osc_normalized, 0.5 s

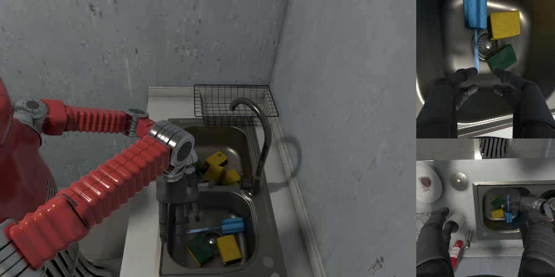R 514 -102 1129, 0 0 -100, 0 100 0, 126, tips 18 -74 147, 18 74 147, -18 74 147, -18 -74 147. L 565 68 842, 13 -25 -96, 2 -97 25, 29, tips 18 22 147, 18 -22 147, -18 -22 147, -18 23 147. Camera 549 -532 1796, 6 72 -69, 100 -4 5

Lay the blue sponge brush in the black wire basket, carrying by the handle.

[0.000, 0.000, 0.000, 0.000, 0.000, 0.000, -1.00, 0.000, 0.000, 0.000, 0.000, 0.000, 0.000, 0.000, 0.000, 0.000, 0.000, 0.000, 0.000, 0.094, 0.049, -0.215, 0.191, -0.010, 0.058, 0.55, 0.000, 0.000, 0.000, 0.000, 0.000, 0.000, 0.000, 0.000, 0.000, 0.000, 0.000, 0.000]
